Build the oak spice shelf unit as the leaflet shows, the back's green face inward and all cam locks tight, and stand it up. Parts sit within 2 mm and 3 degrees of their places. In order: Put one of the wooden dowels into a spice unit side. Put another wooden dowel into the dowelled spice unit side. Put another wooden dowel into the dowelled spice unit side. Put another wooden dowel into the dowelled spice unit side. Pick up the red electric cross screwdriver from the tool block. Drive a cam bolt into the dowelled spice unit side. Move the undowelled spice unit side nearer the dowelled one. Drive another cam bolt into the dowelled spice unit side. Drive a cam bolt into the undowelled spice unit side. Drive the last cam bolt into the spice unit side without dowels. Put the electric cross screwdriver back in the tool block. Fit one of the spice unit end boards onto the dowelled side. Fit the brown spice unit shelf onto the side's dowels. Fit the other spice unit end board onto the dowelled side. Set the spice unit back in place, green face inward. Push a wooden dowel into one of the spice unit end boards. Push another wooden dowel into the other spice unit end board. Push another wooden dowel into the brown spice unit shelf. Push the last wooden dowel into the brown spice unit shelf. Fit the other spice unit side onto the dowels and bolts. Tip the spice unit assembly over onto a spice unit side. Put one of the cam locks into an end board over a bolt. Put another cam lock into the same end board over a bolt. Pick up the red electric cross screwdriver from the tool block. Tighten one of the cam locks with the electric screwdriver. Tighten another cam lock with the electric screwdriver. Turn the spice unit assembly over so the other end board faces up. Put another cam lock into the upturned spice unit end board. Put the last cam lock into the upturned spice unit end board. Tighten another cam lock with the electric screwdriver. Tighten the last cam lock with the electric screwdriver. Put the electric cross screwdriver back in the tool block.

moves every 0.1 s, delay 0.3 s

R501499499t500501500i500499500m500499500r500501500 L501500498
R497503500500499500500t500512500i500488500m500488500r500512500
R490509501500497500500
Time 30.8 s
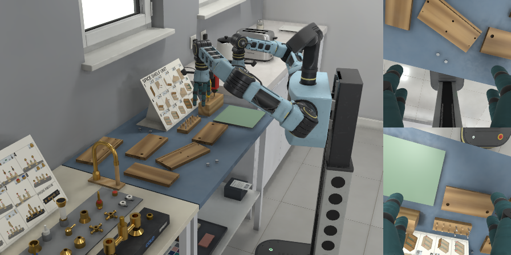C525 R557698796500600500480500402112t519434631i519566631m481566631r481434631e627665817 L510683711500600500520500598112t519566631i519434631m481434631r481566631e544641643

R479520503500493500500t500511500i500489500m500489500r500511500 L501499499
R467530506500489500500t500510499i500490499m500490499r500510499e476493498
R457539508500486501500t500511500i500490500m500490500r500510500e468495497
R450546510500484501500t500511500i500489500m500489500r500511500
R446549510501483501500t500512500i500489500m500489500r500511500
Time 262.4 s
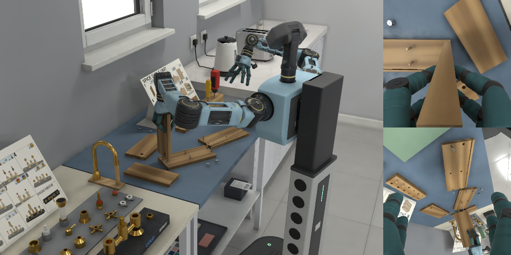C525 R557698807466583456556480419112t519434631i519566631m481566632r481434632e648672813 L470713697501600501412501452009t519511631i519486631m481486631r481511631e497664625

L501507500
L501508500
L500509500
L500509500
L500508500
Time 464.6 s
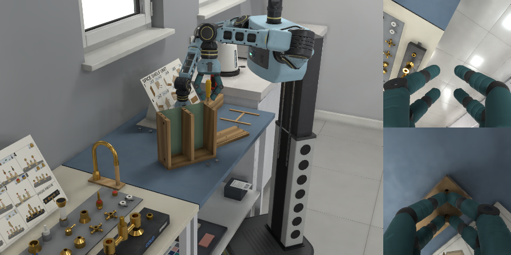C525 R487751792500600500404500472000t519493631i519507632m481510632r481490632e517646841 L514649630498598481600503504018t519517631i519483631m481483631r481517631e590599622

R498442489500498499500
R497434483500497499500
R497430480500497500500
R497428478500497500500
R497427478500497499500
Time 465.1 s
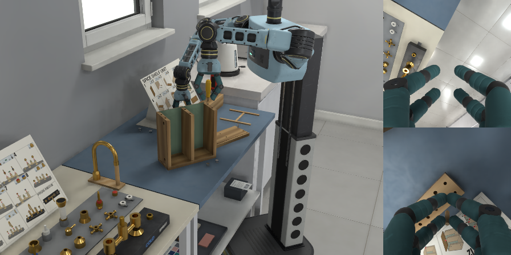C525 R487734790500600500404500471000t519493630i519507630m481510632r481490632e520640846 L515648630498598481600503504018t519517631i519483631m481483631r481517631e590599622

R497427478500496499500e491483494
R497428477500496499500e487482490
R496435472501496499500
R494445465501497499500
R491462452500497499500
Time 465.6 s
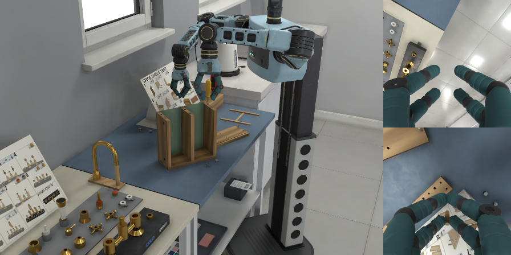C525 R485703781499600500406499466000t519493630i519507630m481510632r481490632e520632848 L514648630498598481600503504018t519517631i519483631m481483631r481517631e590599622

R488477441500497500500
R486489432500496500500
R486495428500496500500
R486498426499496500500
R486499426499496501500
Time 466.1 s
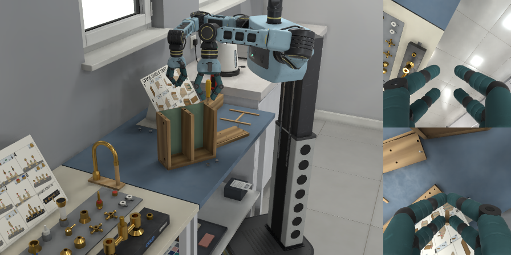C525 R481685762500600500408500462000t519493630i519507630m481510632r481490632e509628836 L514648630498598480600503504018t519517631i519483631m481483631r481517631e590599622

R486500426
R486500426499497501500
R486500426499497501500 L501499501
R486500428499496502500
R488500437
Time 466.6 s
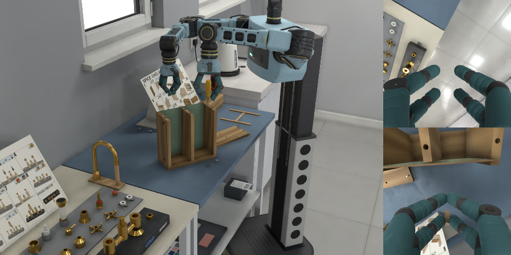C525 R474684731501600501410501457000t519493630i519507630m481510632r481490632e497628807 L514649630498598481600503504018t519517631i519483631m481483631r481517631e590599622

R491501450499497502500
R494505467
R497510483
R498514494
R499515500
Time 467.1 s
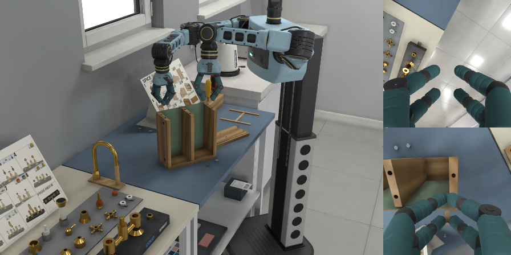C525 R469684704501600502412502453000t519493630i519507630m481510632r481490632e498628776 L514649629498598481600503504018t519517631i519483631m481483631r481517631e590599622

R500511501
hold
hold
hold
hold
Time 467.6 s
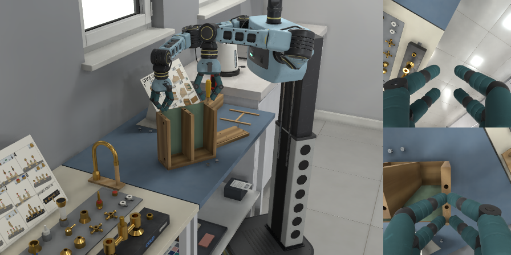C525 R468690700500600501412500453000t519493630i519507630m481510632r481490632e500630770 L514648630498598481600503504018t519517631i519483631m481483631r481517631e590599622

hold
hold
hold
R501499503
hold
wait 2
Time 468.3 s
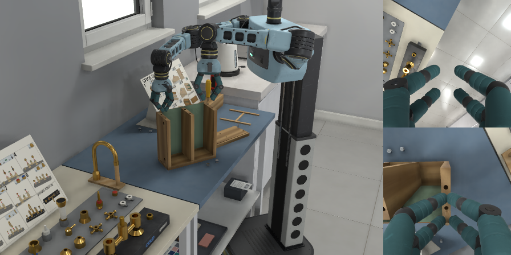C525 R468690700500600501412500453000t519493630i519507630m481510632r481490632e500631770 L514649630498598481600503504018t519517631i519483631m481483631r481517631e590599622

R502502502
R502504502
R502506502
R502505501
R502504501
hold
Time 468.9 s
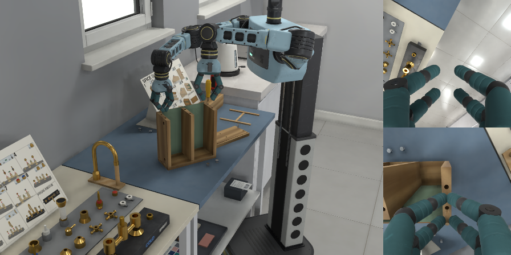C525 R468690701500600501412500453000t519493630i519507630m481510632r481490632e500631771 L514649630498598481600503504018t519517631i519483631m481483631r481517631e590599622

R501500502
hold
R501499502
hold
R501500501
R501501501
R501503501
